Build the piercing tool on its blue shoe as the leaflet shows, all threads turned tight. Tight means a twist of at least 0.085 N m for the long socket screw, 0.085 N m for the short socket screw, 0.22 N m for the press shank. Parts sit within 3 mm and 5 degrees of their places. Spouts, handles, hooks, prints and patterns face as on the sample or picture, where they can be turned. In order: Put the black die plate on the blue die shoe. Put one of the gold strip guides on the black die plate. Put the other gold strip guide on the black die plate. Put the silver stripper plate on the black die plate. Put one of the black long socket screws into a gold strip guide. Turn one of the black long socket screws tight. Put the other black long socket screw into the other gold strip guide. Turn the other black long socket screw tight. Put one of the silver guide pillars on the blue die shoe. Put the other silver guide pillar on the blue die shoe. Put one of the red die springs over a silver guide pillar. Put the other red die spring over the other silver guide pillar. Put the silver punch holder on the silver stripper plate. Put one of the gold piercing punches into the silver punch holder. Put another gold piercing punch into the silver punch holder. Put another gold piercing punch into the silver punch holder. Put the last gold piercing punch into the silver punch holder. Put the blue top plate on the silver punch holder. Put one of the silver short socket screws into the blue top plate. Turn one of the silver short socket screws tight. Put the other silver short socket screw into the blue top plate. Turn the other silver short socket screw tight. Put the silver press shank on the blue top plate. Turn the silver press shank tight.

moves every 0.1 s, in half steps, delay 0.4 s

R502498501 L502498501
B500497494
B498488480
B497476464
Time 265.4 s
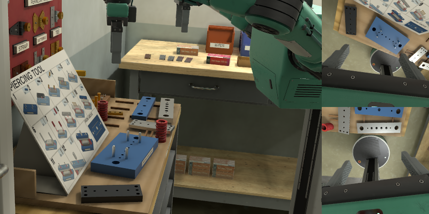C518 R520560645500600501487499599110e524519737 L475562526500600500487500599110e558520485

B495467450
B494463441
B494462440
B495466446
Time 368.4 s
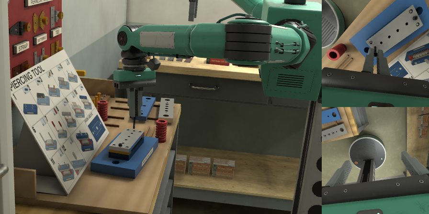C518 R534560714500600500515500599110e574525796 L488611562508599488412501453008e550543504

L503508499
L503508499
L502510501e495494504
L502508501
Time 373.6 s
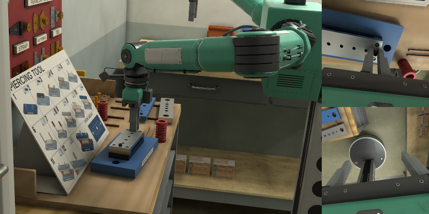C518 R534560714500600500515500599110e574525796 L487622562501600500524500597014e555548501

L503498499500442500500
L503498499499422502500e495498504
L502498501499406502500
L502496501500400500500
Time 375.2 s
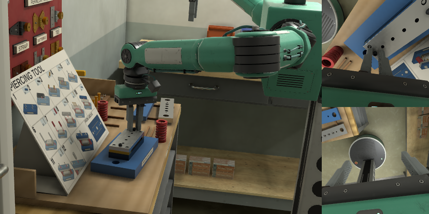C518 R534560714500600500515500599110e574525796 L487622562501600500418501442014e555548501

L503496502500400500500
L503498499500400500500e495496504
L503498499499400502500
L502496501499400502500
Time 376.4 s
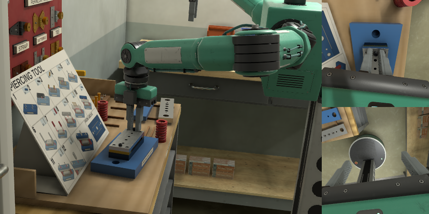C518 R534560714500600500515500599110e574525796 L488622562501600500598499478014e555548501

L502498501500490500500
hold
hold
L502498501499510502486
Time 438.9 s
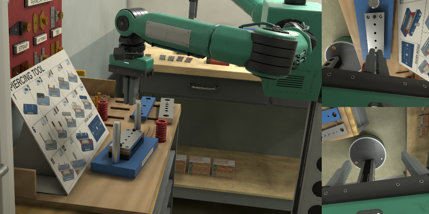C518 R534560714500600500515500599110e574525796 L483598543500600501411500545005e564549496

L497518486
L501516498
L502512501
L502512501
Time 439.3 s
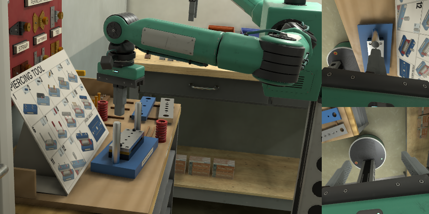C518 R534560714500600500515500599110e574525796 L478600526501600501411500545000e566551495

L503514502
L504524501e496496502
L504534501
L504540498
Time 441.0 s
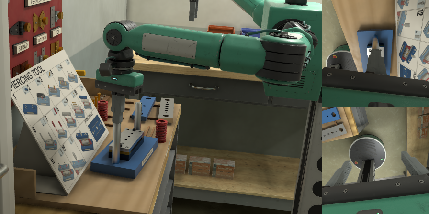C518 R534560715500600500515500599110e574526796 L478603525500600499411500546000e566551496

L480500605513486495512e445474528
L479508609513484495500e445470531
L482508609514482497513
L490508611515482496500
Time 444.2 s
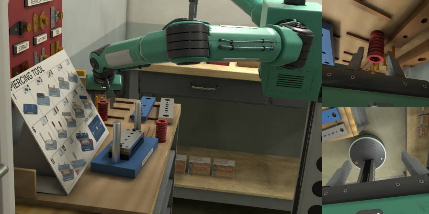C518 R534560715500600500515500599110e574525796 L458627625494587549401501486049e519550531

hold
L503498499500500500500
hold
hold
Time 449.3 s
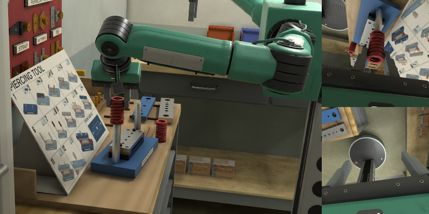C518 R534560714500600500515500599110e574525796 L478593527502586550400500504034e570554494

hold
L503508499e498492503
L503522499
L503534499
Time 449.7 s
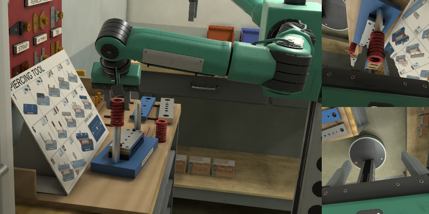C518 R534560714500600500515500599110e574525796 L478594527503586550400501504034e570554494

L503548499
L501552498
L501552498
L502552501
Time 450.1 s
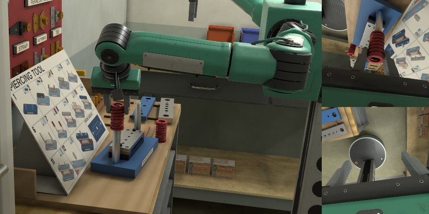C518 R534560714500600500515500599110e574525796 L478599527502586550400501504034e570554494

L502550501
L502540501
L502528501
L502518501
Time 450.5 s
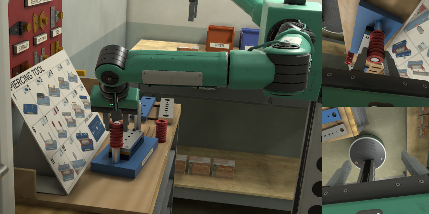C518 R534560714500600500515500599110e574525796 L478611527503587550400501503034e569555494

L503510502
hold
hold
L502498501500500500513
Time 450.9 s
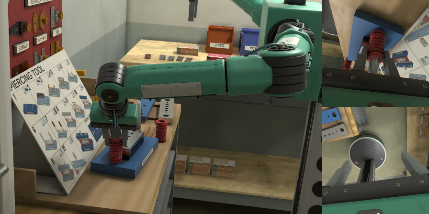C518 R534560714500600500515500599110e574525796 L478619527502587550400501503034e569556494

hold
hold
L503498502
hold
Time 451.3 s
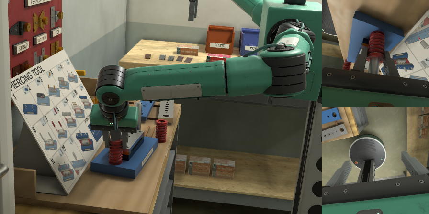C518 R534560714500600500515500599110e574525796 L478620527502587550400501503044e569556494

hold
L503486502
L503472499
L502454501
L503436502
L503422502
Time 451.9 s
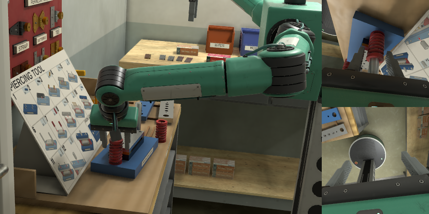C518 R534560714500600500515500599110e574525796 L478620527502587550400501503047e569556494

L504418505
L517440521497506501500
L534464542494510501500
L549480563492512502500
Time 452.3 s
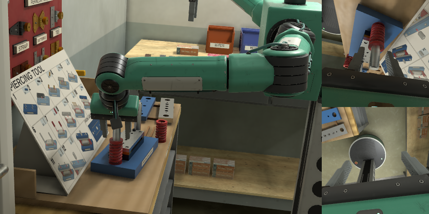C518 R534560714500600500515500599110e574525796 L478609527502587550400501503047e570555494

L559486577490512500500
L561490585493512500500
L560492586493512500500
L560496586492512502500
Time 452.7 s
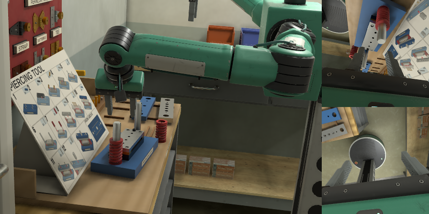C518 R534560714500600500515500599110e574525796 L483598533504588547400500508047e573555493

L557500590492512502503
L551508593492512502500
Re500500500 L544520592492512502500e466480511
L533538587491514503500
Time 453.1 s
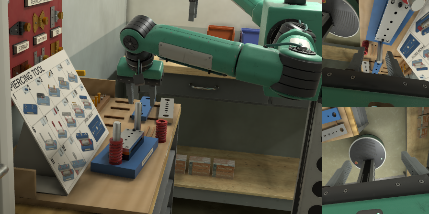C518 R534560714500600500515500599110e574525796 L495596552507591540402500517047e576556492

L519550578491514503500
L513564567492514502500
L508564549492514504500
L505550528495510504500
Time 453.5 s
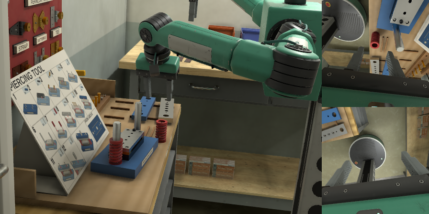C518 R534560714500600500515500599110e574525796 L505600572509594532404500526050e570553494

L503530509497506501500
L502514501
hold
hold
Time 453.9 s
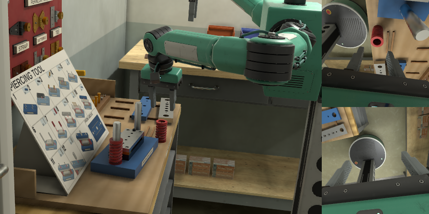C518 R534560715500600500515500599110e574525796 L508613584510596525407500537050e559551498

hold
hold
hold
L503500499
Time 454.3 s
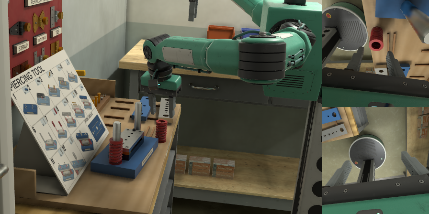C518 R534560714500600500515500599110e574525796 L508616585511597524408501538050e558551499

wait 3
L502508501
L502522501
L503536499
L503542499
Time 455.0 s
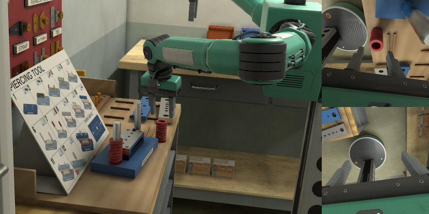C518 R534560714500600500515500599110e574525796 L508617585511597524408501538050e558551499

L502534501
L502520501
L502508501
hold
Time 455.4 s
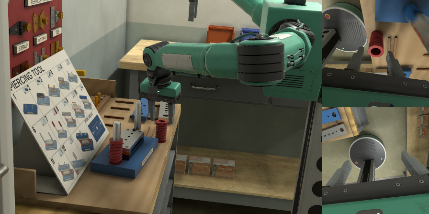C518 R534560714500600500515500599110e574525796 L508624585511596524408501538050e557553499

hold
L502498501502500501460
L502498501502500501460
L503498499499500502460
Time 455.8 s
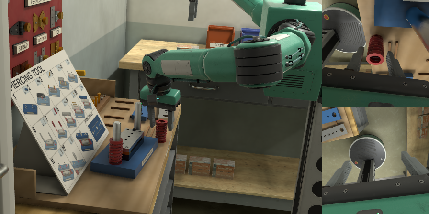C518 R534560714500600500515500599110e574525796 L508627585511597524408501538050e557553499

L503498499499500502490
L502498501500500500490
L502498501500500500490
hold
hold
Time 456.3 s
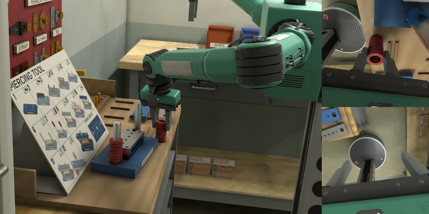C518 R534560714500600500515500599110e574525796 L508627585510597524408500538034e557554499

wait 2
L502496501
L503490499500498500500
L504476498500494500500
L505460496500490500500e513488495
L507436493500486500500
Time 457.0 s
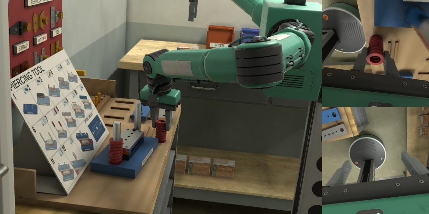C518 R534560714500600500515500599110e574525796 L508627585510597524408500538034e557554499

L509416487500484500500
L505406479500486500500
L495404475500490500500
L479408471
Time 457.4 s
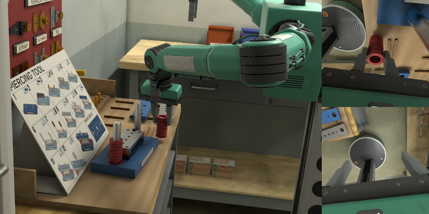C518 R534560714500600500515500599110e574525796 L508619584508596525405500531034e561552498

L464418468498502499500
L446434468498508499500e476470510
L435452471500514500500
L440472478500516500500
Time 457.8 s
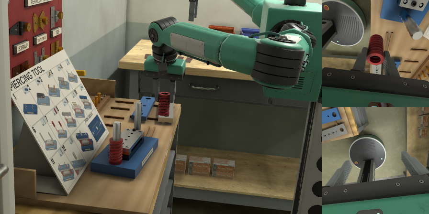C518 R534560714500600500515500599110e574525796 L507599578506596526403500524034e566551496

L454492486499514502500
L474506492499510502500
L492512497499506502500
L500510500500504500500
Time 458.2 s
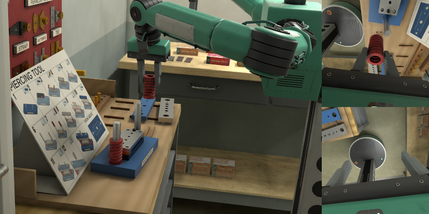C518 R534560714500600500515500599110e574525796 L494588572509596525405501532034e560546499

hold
hold
hold
L503498502
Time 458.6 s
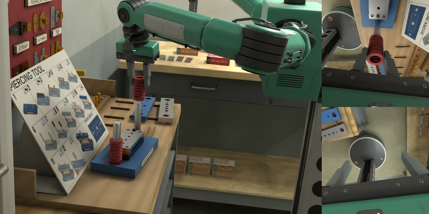C518 R534560714500600500515500599110e574525796 L490591570510597524407501538034e557545500

L504502501502500501500
L504506501
L503506502
L502506501
L502506501
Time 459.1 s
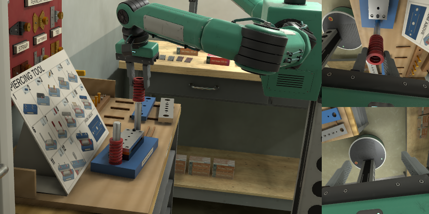C518 R534560714500600500515500599110e574525796 L490591570510596524407501538034e557546500

L502504501
hold
hold
L503496502
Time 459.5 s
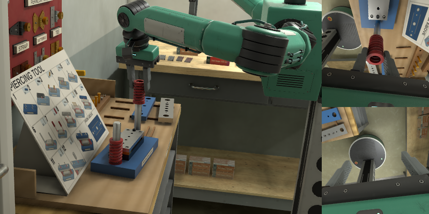C518 R534560714500600500515500599110e574525796 L490593570510596525407500538034e557546500

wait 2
L503508499
L503524499
L503538502
L502546501
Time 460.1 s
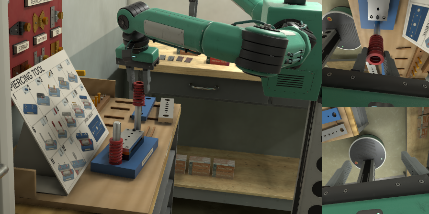C518 R534560714500600500515500599110e574525796 L490594570510596525407500538034e557547500

L502550501
L502552501
L502552501
L503550499e497504501
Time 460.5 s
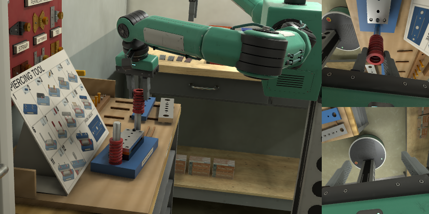C518 R534560714500600500515500599110e574525796 L490603570510596525407500538034e557549499

L503540499e492498504
L502526501e493502503
L503516502
L503510502
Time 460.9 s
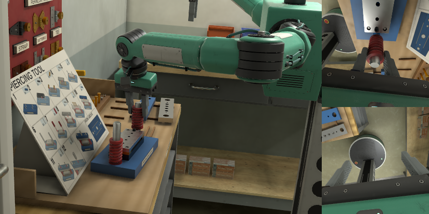C518 R534560714500600500515500599110e574525796 L490615570510596525407500538034e557551499

L502502501
hold
hold
L502500501500500500513
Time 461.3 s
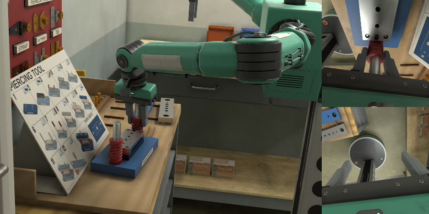C518 R534560714500600500515500599110e574525796 L490620571510596525407500538034e556551500

hold
L502498501
hold
hold
hold
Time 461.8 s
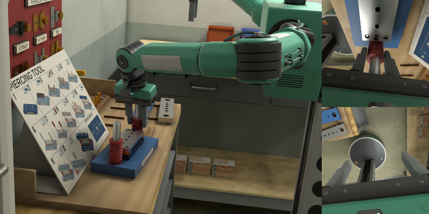C518 R534560714500600500515500599110e574525796 L490620571510596525407500538047e556551500

L503488499
L503474499
L503454502
L503436502
L502424501
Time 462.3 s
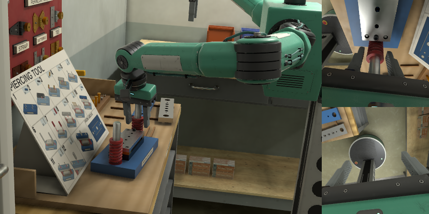C518 R534560714500600500515500599110e574525796 L490619570510596525407500538047e556551500

L502422504
L506442516496496502500
L511468534493492503505e483480510
L519492557493490503500e475478515
